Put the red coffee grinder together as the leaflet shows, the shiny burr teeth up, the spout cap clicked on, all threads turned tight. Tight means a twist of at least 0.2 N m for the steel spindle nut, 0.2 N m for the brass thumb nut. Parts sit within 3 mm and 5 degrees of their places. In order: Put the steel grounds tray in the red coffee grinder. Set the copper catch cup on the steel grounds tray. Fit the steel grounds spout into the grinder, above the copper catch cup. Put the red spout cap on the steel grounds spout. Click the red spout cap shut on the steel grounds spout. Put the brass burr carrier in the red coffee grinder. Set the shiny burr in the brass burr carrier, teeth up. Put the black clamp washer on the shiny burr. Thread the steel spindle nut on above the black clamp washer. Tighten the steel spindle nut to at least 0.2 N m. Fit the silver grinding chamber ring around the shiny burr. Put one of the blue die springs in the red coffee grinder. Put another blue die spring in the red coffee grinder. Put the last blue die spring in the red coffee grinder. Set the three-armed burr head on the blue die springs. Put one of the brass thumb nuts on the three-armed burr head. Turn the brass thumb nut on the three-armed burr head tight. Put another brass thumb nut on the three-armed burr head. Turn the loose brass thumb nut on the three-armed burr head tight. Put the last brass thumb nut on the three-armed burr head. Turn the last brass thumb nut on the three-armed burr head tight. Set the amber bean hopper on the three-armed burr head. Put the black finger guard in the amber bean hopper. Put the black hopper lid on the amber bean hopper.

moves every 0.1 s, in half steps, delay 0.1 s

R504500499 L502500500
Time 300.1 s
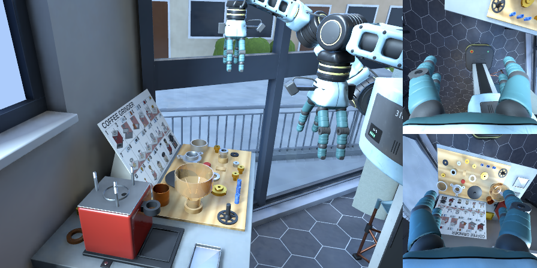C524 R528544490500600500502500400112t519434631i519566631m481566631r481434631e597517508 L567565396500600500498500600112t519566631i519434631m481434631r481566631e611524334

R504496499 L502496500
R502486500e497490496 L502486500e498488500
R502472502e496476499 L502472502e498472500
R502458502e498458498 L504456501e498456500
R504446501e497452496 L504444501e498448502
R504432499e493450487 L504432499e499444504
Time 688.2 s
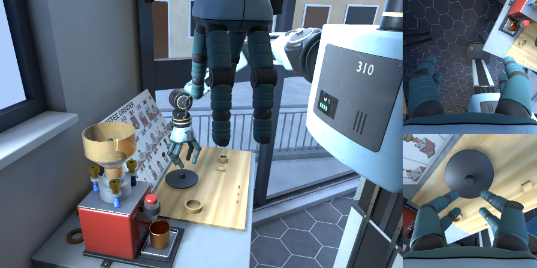C524 R490630476507599491578500563037t519474631i519526631m481526631r481474631e546533501 L508525327500600500482500598112t519566631i519434631m481434631r481566631e561484273

hold
hold
hold
hold
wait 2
R502498498
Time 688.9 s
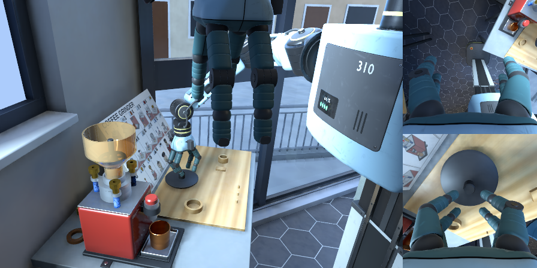C524 R490637476506599491578500563037t519474631i519526631m481526631r481474631e544534499 L508525327500600500482500598112t519566631i519434631m481434631r481566631e561483273

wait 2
R502510498
R502522498
R502530498
R499530496
R502520498502502500500
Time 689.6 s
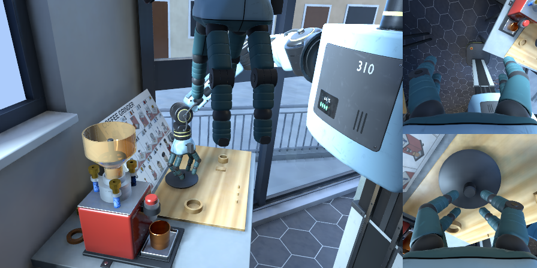C524 R490640476506599491578500563037t519474631i519526631m481526631r481474631e542536499 L508525327500600500482500598112t519566631i519434631m481434631r481566631e561483273

R502510498
hold
Rt500506500i500495500m500494500r500505500
Rt500512500i500489500m500488500r500511500
Rt500512500i500489500m500488500r500511500
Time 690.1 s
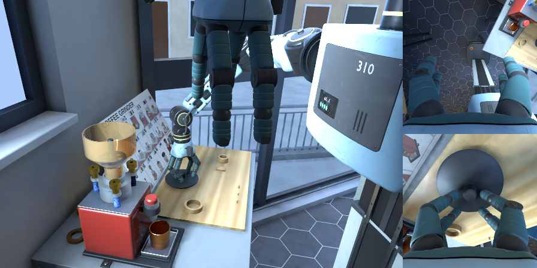C524 R490642475507599492578500562034t519475631i519525631m481525631r481475631e541537498 L508525327500600500482500598112t519566631i519434631m481434631r481566631e561483273

Rt500505500i500490500m500495500r500510500
Rt500500499i500501500m500495500r500505500
Rt500504498i500496498m500497499r500502499
Rt500510497i500489496m500490497r500507497
Rt500514496i500481493m500485493r500514494
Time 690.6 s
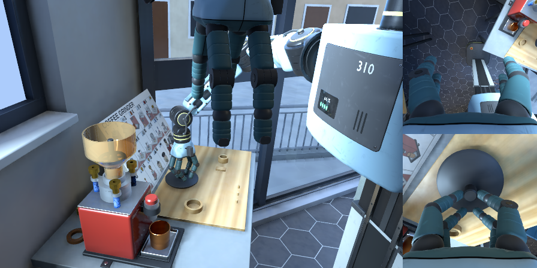C524 R490642475507599492578500562020t519483631i519519631m481513631r481487630e541537498 L508525327500600500482500598112t519566631i519434631m481434631r481566631e561483273

R502496500t500514495i500478491m500484492r500515493
R502488500t500514495
R502476500m500491495
R502470498i500478491
R504472497
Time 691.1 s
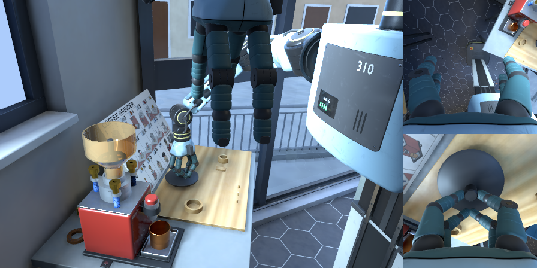C524 R489640475506599492578500562018t519485631i519519631m481505627r481494628e541536498 L508525327500600500482500598112t519566631i519434631m481434631r481566631e561483273

R504480497
R502488498
hold
hold
R502498500
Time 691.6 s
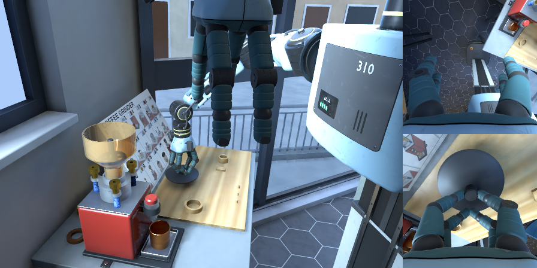C524 R490637475507599492578500562018t519485631i519519631m481505627r481494628e543535499 L508525327500600500482500598112t519566631i519434631m481434631r481566631e561483273

hold
R502480500
R502448498500498500500
R501412496
R500384492
R498370488
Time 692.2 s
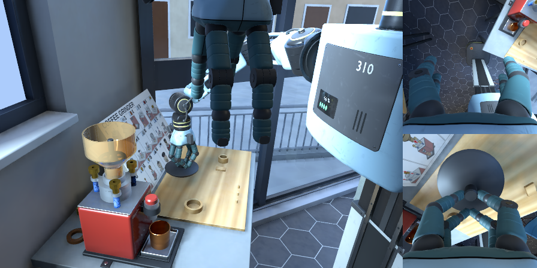C524 R489628475506599492578500563018t519485631i519519631m481505627r481494628e546532500 L508525327500600500482500598112t519566631i519434631m481434631r481566631e561483273

R495364485
R492362481500498498500
R489362476
R486364468
R484368458500498500500
